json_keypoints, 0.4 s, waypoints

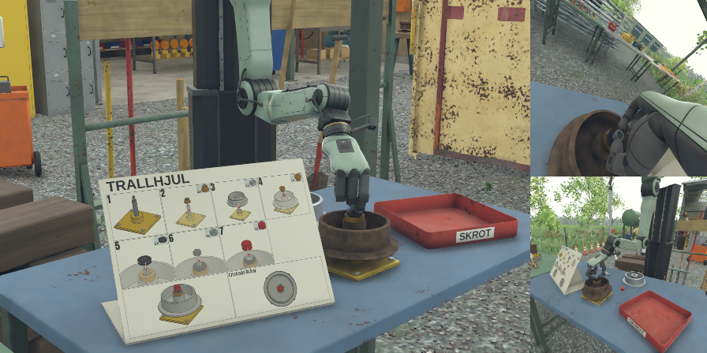R 591 98 130, 4 0 -100, 99 -11 3, 12, tips 22 34 128, 23 78 130, 8 52 89, -13 49 80. Base. Camera 2029 -529 614, -93 27 -25, 28 96 0
{"arm": {"points": [587.3, 97.3, 250.2, 575.7, 99.6, 129.8, 607.3, 96.1, 130.9], "thumb": [22.0, 34.4, 128.5], "index": [23.4, 78.3, 130.1], "middle": [8.3, 52.5, 89.1], "ring": [-13.3, 48.5, 79.6]}, "base": [0.0, 0.0, 0.000]}

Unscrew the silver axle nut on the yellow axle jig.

{"arm": {"points": [586.0, 100.3, 249.7, 576.3, 107.5, 129.3, 602.7, 89.1, 130.3], "thumb": [21.9, 34.4, 128.5], "index": [23.4, 79.0, 130.4], "middle": [8.3, 52.5, 89.3], "ring": [-13.3, 48.6, 79.2]}}
